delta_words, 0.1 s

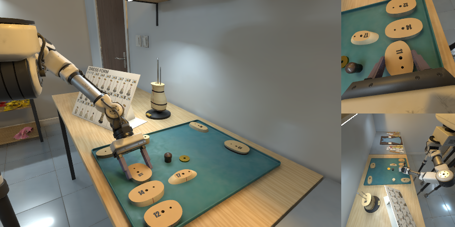R -97 426 538, 45 70 -55, -77 0 -64, 69. Base. Camera 447, 1 37 93, 100 -2 0

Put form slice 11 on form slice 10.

R left 1 up 19 away 3 cw 1 close 4 B500500500
